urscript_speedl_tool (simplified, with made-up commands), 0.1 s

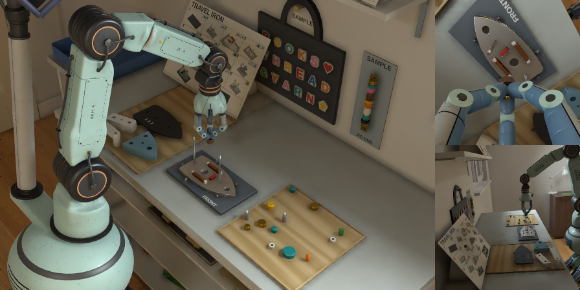R -17 1075 1408, 0 100 1, -88 0 47, 1, tips 0 -9 146, 7 4 146, -7 4 146. Base. Camera 1261, 0 62 78, 100 0 0

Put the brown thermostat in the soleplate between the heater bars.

speedl(in_tool([-0.013, 0.029, 0.236, 0.00, 0.00, 0.00]), a=5)
rq_move(255)
set_thumb([0.000, 0.000, 0.000])
set_index([0.000, 0.000, 0.000])
set_middle([0.000, 0.000, 0.000])
set_base([0.000, 0.000, 0.00])
